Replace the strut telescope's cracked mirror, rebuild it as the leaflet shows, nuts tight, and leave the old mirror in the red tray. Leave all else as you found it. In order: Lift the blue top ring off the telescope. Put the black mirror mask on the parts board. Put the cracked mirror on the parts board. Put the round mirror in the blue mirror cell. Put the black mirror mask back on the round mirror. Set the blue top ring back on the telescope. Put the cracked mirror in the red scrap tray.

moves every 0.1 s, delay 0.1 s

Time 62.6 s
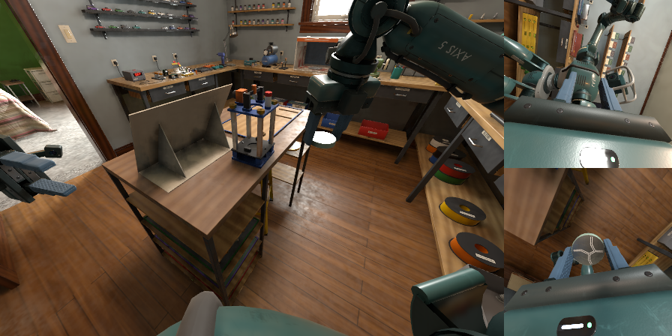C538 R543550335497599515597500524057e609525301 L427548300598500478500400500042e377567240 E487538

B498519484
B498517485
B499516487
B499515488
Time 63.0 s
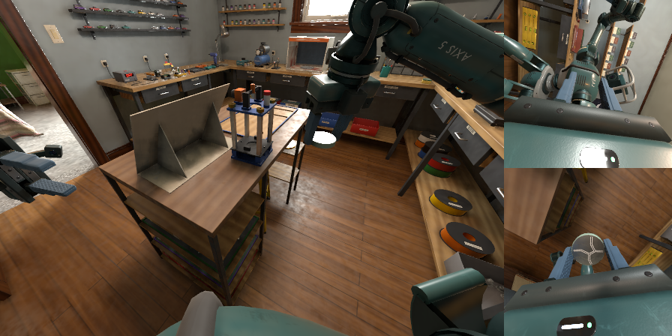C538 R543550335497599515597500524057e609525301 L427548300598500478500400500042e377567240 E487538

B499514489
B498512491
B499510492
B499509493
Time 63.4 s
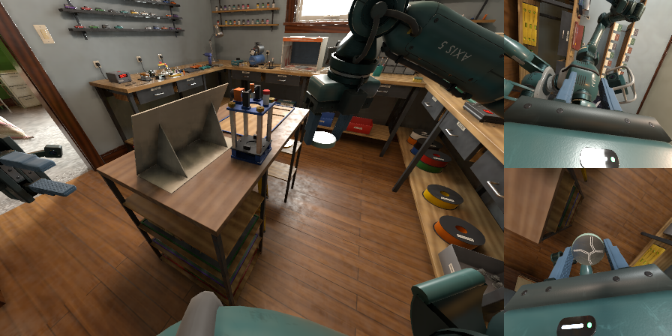C538 R543550335497599515597500524057e610525302 L427548300598500478500400500042e378567240 E487538

B499507494
B499506495
B500504496
B500503498
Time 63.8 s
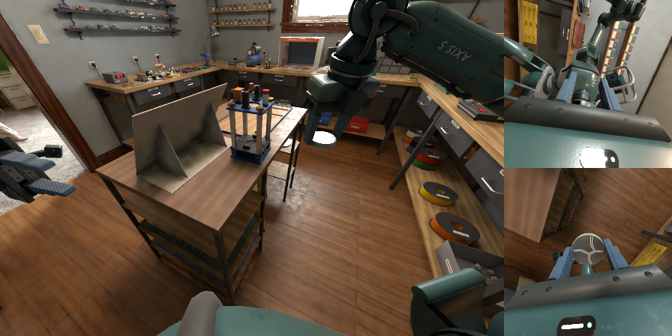C538 R543550335497599515597500524057e610525301 L427548300598500478500400500042e378567240 E487538

hold
hold
hold
hold
hold
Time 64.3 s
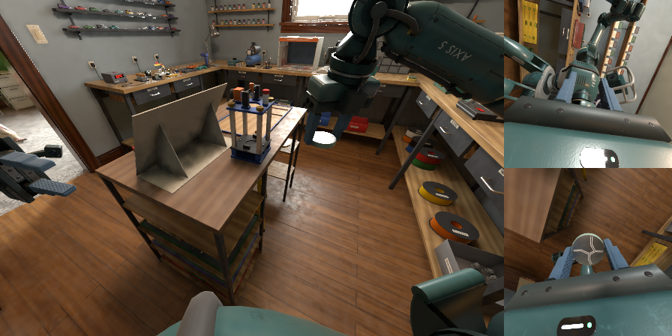C538 R543550335497599515597500524057e609525301 L427548300598500478500400500042e377567240 E487538

B500501499
B500503498
B500504497
B501506497
B501507496
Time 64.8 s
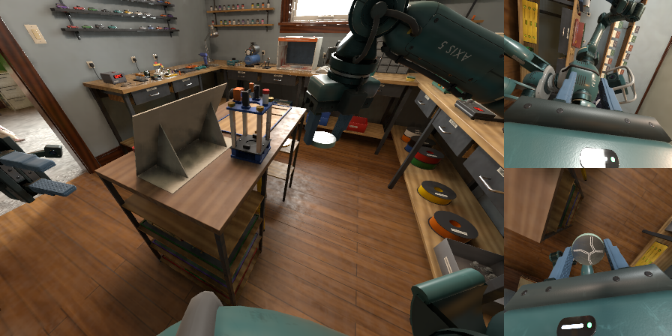C538 R543550335497599515597500524057e609525301 L427548300598500478500400500042e377567240 E487538

B501509495
B501510493
B501512492
B502513492
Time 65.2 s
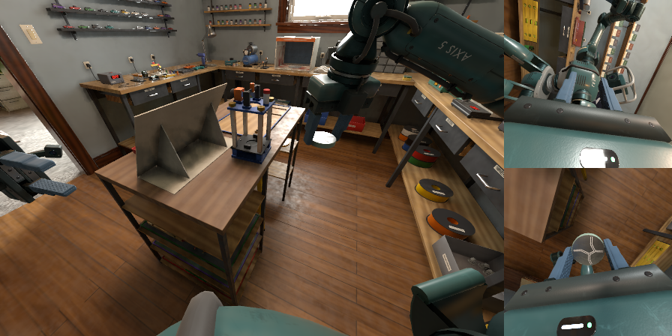C538 R543550335497599515597500524057e609525301 L427548300598500478500400500042e377567240 E487538

B502514491
B502515490
B502517489
B502518488
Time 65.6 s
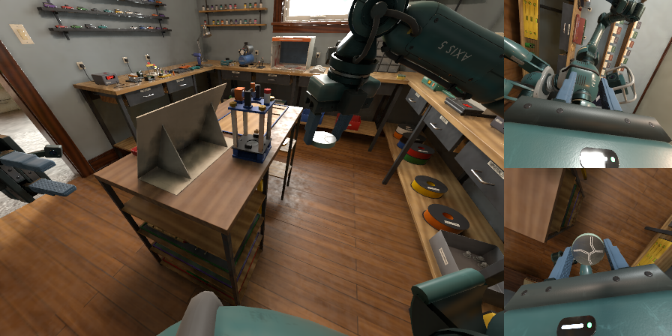C538 R543550335497599515597500524057e610525302 L427548300598500478500400500042e378567239 E487538

B502520487
B502521487
B503523486
B503524485
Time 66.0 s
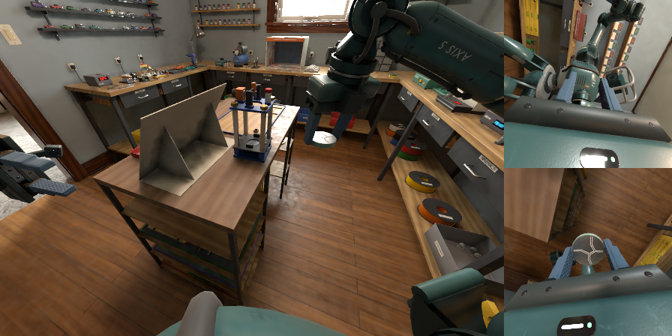C538 R543550335497599515597500524057e610525302 L427548300598500478500400500042e379567239 E487538

B503525484
B503526483
B503526482
B503528481
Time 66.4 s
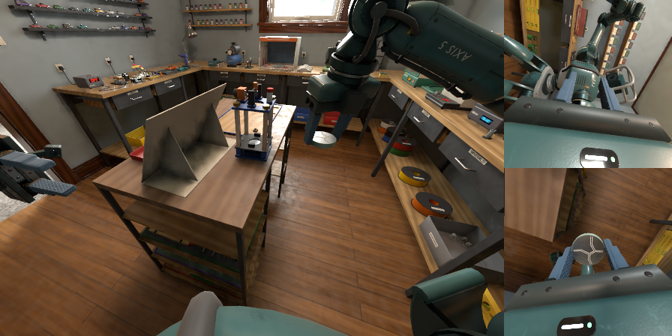C538 R543550335497599515597500524057e609525301 L427548300598500478500400500042e377567240 E487538

B504530481
B504531481
B504531480
B504532479
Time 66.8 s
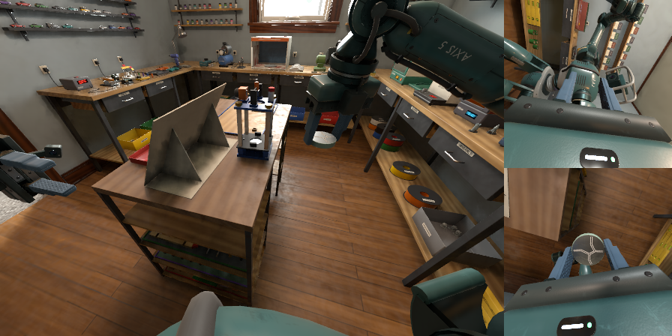C538 R543550335497599515597500524057e609525301 L427548300598500478500400500042e377567240 E487538

B504533478
B504535478
B504535478
B505536477
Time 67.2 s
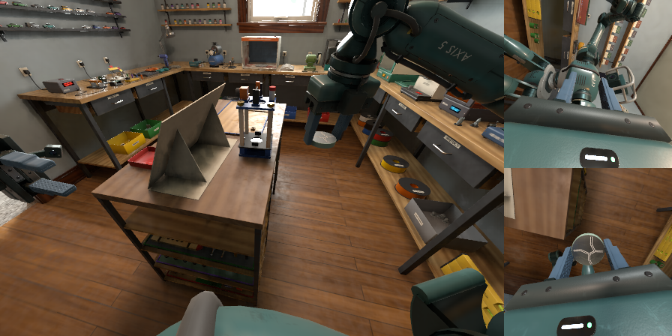C538 R543550335497599515597500524057e609525301 L427548300598500478500400500042e377567240 E487538

B505536476
B505537476
B505538475
B505539475
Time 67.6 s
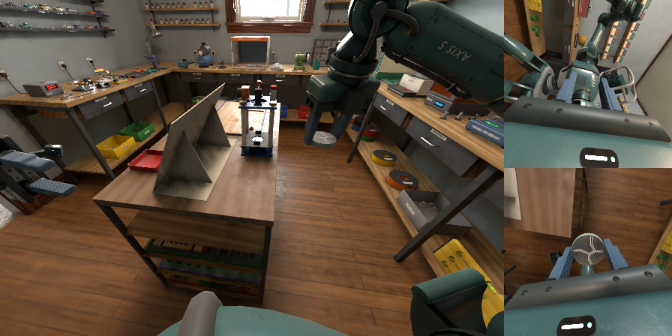C538 R543550335497599515597500524057e609525301 L427548300598500478500400500042e377567240 E487538

B505539475
B505540474
B505540474
B505541474
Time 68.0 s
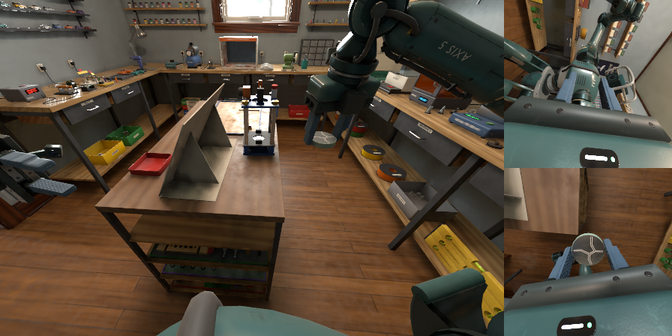C538 R543550335497599515597500524057e609525301 L427548300598500478500400500042e377567240 E487538

B505541474
B505542473
B505541473
B506542473
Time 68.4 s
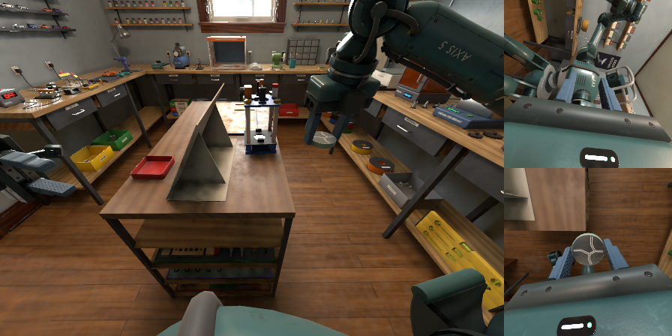C538 R543550335497599515597500524057e609525301 L427548300598500478500400500042e377567240 E487538

B506542473
B506542472
B505542472
B505542473
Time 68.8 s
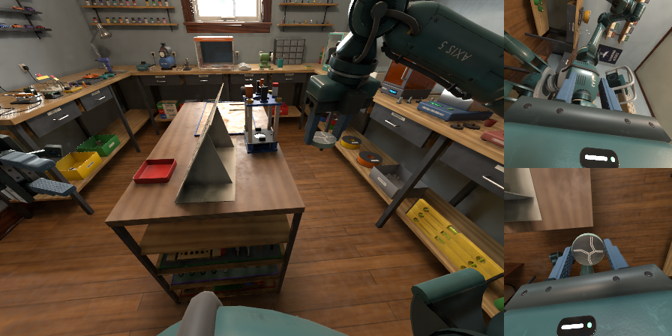C538 R543550335497599515597500524057e609525301 L427548300598500478500400500042e377567240 E487538

B505543473
B506542473
B506543472
B506542473
